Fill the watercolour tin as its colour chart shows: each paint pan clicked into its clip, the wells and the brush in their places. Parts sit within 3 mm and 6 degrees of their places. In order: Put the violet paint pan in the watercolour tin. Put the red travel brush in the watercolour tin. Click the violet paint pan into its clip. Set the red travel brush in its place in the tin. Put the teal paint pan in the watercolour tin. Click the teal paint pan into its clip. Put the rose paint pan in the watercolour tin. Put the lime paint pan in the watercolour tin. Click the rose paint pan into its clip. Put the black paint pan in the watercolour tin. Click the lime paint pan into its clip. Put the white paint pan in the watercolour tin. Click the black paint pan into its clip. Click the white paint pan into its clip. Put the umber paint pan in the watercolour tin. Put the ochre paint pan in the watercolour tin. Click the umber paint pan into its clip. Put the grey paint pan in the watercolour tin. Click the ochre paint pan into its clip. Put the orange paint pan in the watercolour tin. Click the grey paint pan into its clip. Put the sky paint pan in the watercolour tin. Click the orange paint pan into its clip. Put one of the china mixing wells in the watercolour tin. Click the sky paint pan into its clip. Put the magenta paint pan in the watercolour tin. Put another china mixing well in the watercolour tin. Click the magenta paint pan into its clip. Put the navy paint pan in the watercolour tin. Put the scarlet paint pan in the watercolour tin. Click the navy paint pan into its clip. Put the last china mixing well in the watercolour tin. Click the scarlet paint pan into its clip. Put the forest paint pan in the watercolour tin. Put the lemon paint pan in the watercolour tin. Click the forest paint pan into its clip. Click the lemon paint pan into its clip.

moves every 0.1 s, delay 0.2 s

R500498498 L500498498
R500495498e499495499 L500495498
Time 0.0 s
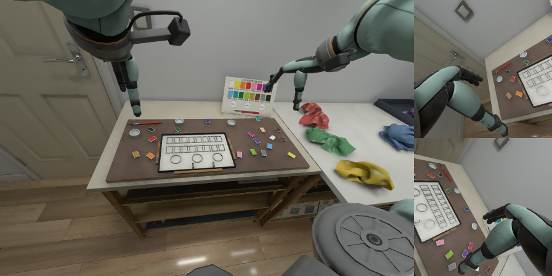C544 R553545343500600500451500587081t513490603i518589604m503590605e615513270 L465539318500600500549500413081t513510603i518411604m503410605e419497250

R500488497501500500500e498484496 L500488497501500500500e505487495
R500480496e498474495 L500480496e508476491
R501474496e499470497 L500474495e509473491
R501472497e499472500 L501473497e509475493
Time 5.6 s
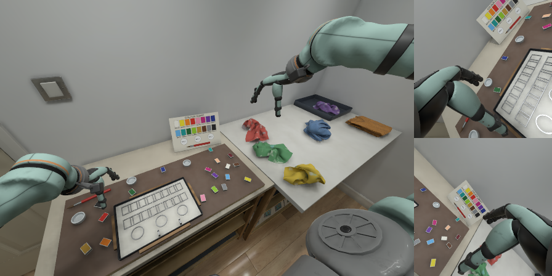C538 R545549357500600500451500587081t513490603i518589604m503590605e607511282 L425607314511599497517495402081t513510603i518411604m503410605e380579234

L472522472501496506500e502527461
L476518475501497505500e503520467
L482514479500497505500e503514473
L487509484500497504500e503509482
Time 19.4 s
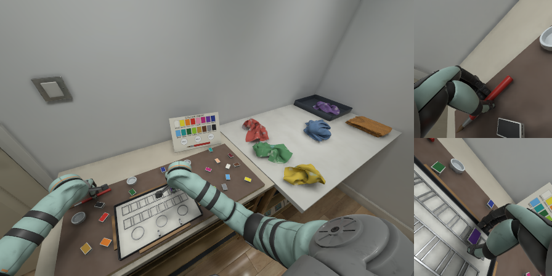C538 R468642343505599491451511587036t513515604i518564605m504564605e541620297 L390645337500600499557500418009t513473605i518451605m503451605e399597244

R501509498 L533485489495501496500t502483493i499511495
R502506498m500501501 L535488488494501496500i500512496m500507498
R502498499 L536491489494501496500i500511496
R503488501 L536493489494501496500t501486495m501506498e507503505
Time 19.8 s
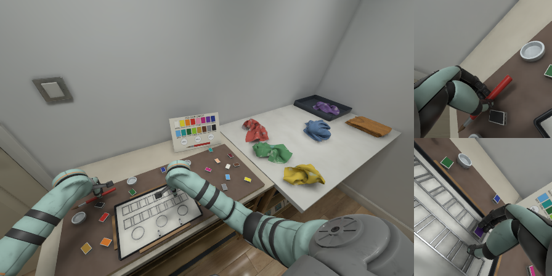C538 R468643343506599490451512586037t513515604i518564605m504564605e541620298 L403639333505600493556491418006t513470604i517452605m503452605e400599244

R509482512499501500500 L536493488494501496500t501488496i499509496m501504498
R516483525501502501500 L537493487494502496500t501490497i499508497m501503498
R522487534502502501500 L538495487494502496500t500492498i499506498m500502499
R525491540502502501500 L538496487493501497500t500493498i499504498
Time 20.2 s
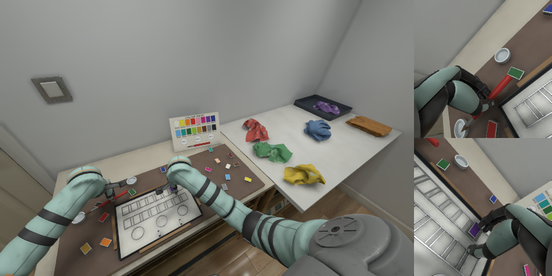C538 R471639346506599489452513587037t513515604i518564605m504564605e542619299 L417637328510598486554483418006t513471604i518453605m504453605e404601244

R525493542502502501500 L537497488493501497500t501494498m500501499
R526495542502502501500 L537498488494501496500t500504502i500496502m500498501
R526496542503503501500 L537498487494501496500
R525496542503503501500 L536499487494501496500
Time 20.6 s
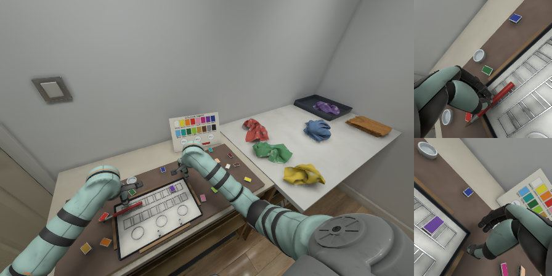C538 R482636364504599491454510588037t513515604i518564605m504564605e548614308 L433635322514596476551472419000t513466603i517456603m504454604e410605247

R525496541503502501500 L536500487494501496500t500501500e508497509
R526497541503502501500 L536501487494502497500e504493511
R526498542503502501500 L535502487494502497500e503491512
R525498542503502501500 L535503487494501496500e501487513
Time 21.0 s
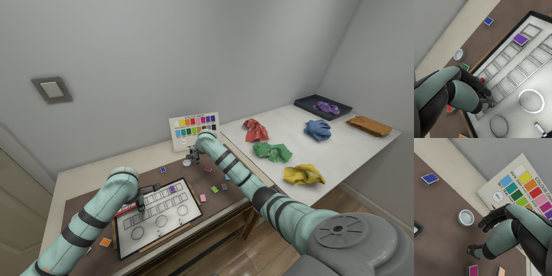C538 R494635386502600494458506590037t513515604i518564605m504564605e552607315 L452636316519592467548462421006t513470604i517452606m504452605e415604251

R524499541504503501500 L533504488495501496500e503488513
R524500540 L529506489495501496500
R522501536503502501500 L521508491496500497500
R518501529503502501500 L514508494497500498500
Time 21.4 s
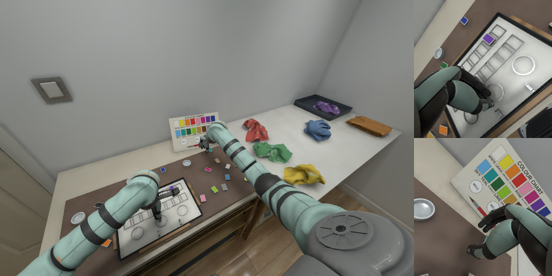C538 R504635403501600497461503592037t513515604i518564605m504564605e553598322 L465638311522589460545454423006t513470604i517452606m504452605e417601255

R510500515 L507505496
R502499503
hold
hold
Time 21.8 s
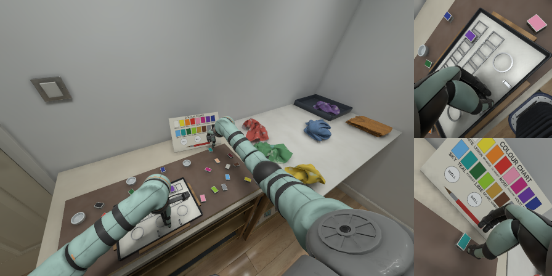C539 R511636414500600499462500593037t513515604i518564605m504564605e551593326 L470641309524587457544450425006t513470604i517452606m504452605e420602255

hold
hold
hold
R499498497
hold
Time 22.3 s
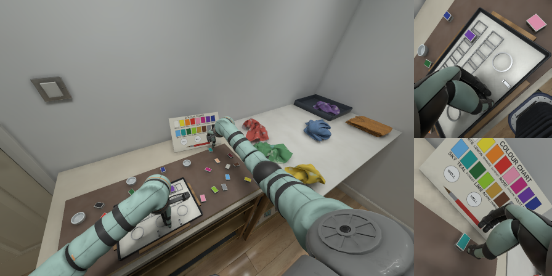C539 R511636414500600500462500593037t513515604i518564605m504564605e551593326 L470641309524587457544450425006t513470604i517452606m504452605e420602255

R499498498
hold
hold
L489489499504501502500t500505500i500494499m500494500
L476480500508501504500t500511500i500489499m500489500e476489498
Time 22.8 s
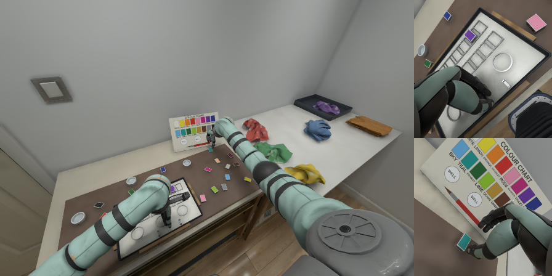C539 R510636413500600500462500593037t513515604i518564605m504564605e551594325 L470641309524587457544450425006t513470604i517452606m504452605e420602255

L464479500510500506500t500510500e469488492
L455483500512500507500i500494500
L450486501513500507500
L450489501513500508500
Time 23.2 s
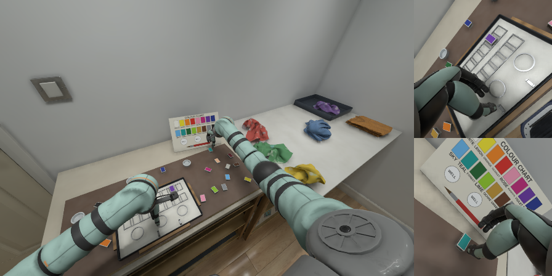C539 R510636413500600500462500593037t513515604i518564605m504564605e551594325 L455634310516594471546466418026t513480604i517442605m504442605e407598251

L450492501513500508500
L450494501513500507500
L455497501511500507500
L463499500510500506500
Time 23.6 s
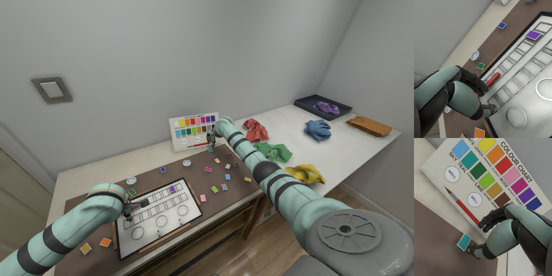C538 R510636414500600500462500593037t513515604i518564605m504564605e551594326 L432631312506599490549489413027t513480604i517441605m504441605e394597239

L479500499506500504500
L494500499
hold
hold
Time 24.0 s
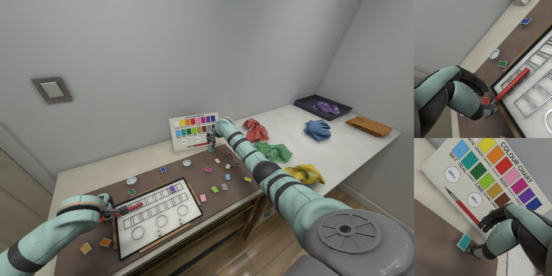C538 R510636414500600500462500593037t513515604i518564605m504564605e551594326 L422631313500600499549500413027t513481604i517441605m504441605e390596232

hold
hold
L505505507499498502500
L511512516498496504500
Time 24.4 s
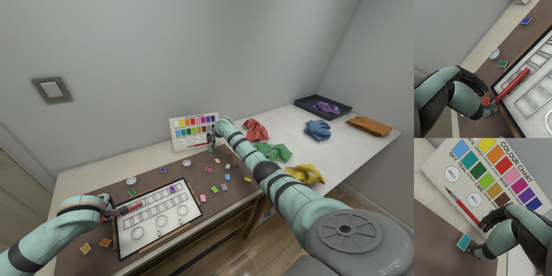C538 R510636414500600500462500593037t513515604i518564605m504564605e551594326 L422631313500600499549500413027t513481604i517441605m504441605e390596232

L514519520497495506500
L513524519496495507500
L509522513497495506500
L505517505498496505500
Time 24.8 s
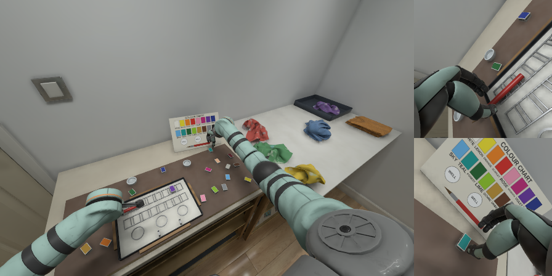C539 R510636413500600500462500593037t513515604i518564605m504564605e551594325 L427641322491599493556499417027t513481604i517441605m504441605e400600242

L501509500
L500501499
hold
hold
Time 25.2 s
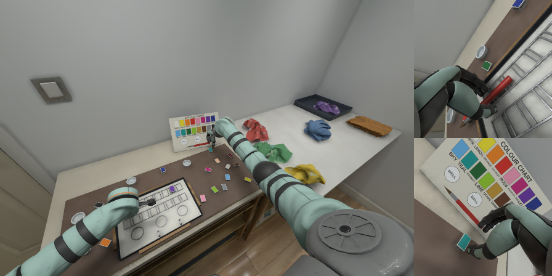C538 R510636413500600500462500593037t513515604i518564605m504564605e551594326 L428645323488599491558500419027t513481604i517441605m504441605e404601245

L500500499t500497500i500502500m500503500
Lt500492500i500507500m500509500
L499500498t500496500i500503500m500501500
Lt501490498i500506499m500503499
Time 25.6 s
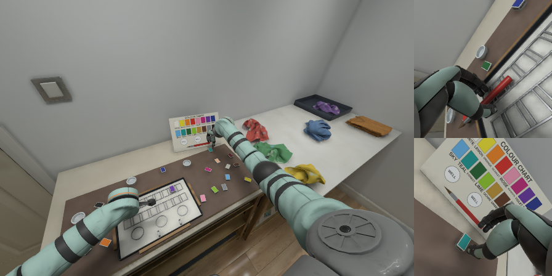C538 R510636413500600500462500593037t513515604i518564605m504564605e551594325 L428645323488599491558500419022t513478604i517444605m504444606e404601245

Lt500498500i500503500m500504500
L500498499t500498500i500503500
Lt499499501i500503501m500505500
L501497499t499500500i500501500m500501499
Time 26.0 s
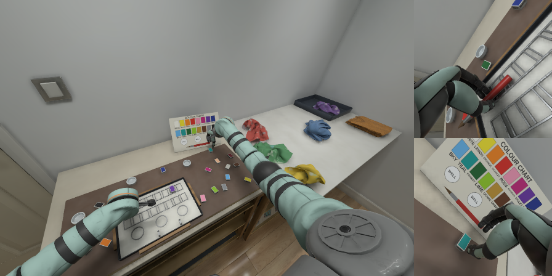C538 R510636414500600500462500593037t513515604i518564605m504564605e551594326 L428645323488599491558500419012t513473604i517448605m504449606e404601245

L504488497499500499500t501490497i500506498m500504498
L509479496498501497500t502481492i500511495m500506497e500496505
L521477493495501494500t503477490i499514494m500508497e506497508
L533480489492501491500t503477490i499515494m500508497e514502511
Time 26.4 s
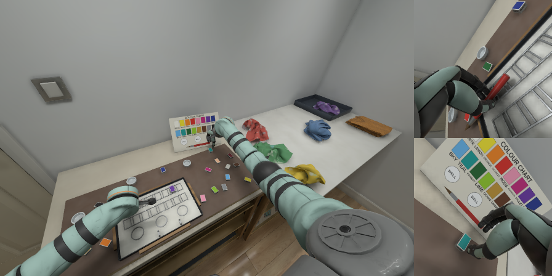C538 R510636413500600500462500593037t513515604i518564605m504564605e551594326 L430641322490599490557498418007t513470604i518451605m504451605e404601246

L540485487490502489500
L542491487490502488500t502480491i500516493m501507497
L543496486490502488500t502483493i500515494e520503511
L543501486489502488500t501487495i500510496m500505498e513494513
